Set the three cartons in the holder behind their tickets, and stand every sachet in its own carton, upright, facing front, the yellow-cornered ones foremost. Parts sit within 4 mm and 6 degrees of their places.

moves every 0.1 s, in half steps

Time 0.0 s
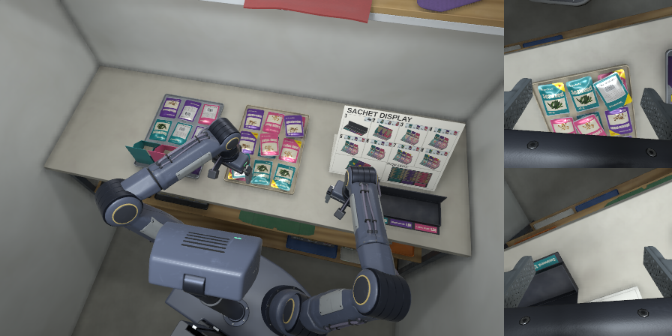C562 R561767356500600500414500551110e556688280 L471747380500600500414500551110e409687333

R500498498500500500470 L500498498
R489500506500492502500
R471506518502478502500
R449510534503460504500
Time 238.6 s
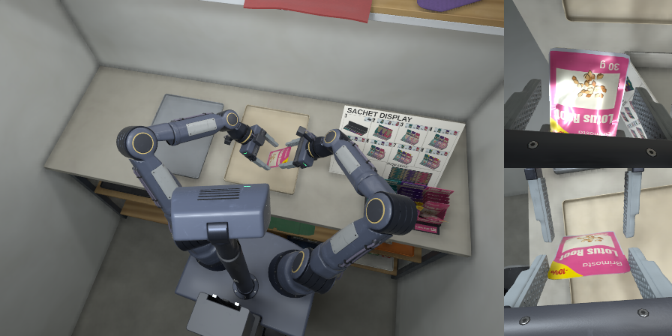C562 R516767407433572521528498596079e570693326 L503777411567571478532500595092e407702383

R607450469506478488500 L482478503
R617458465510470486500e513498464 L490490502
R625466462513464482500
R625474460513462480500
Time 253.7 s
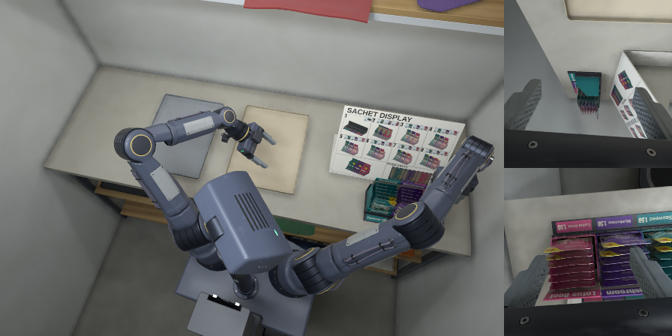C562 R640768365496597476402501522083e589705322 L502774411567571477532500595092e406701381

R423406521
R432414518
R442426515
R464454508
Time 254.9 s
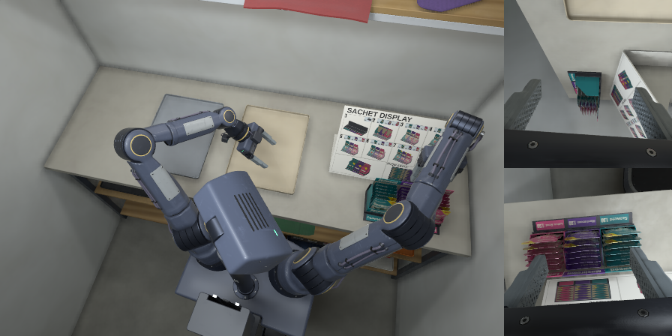C562 R623747370495597476402500522083e581698320 L502774411567571477532500595092e406701381

hold
hold
hold
hold
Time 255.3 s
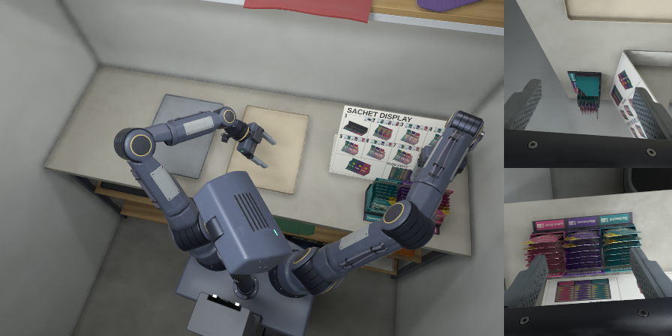C562 R623747370495597476402500522083e581698320 L502774411567571477532500595092e406701381

hold
hold
hold
hold
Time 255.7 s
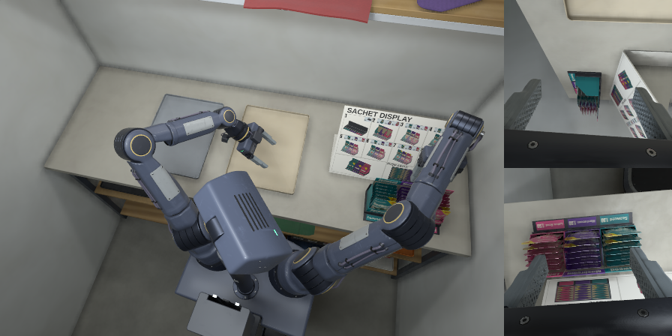C562 R623747370495597476402500522083e581698320 L502774411567571477532500595092e406701381

done
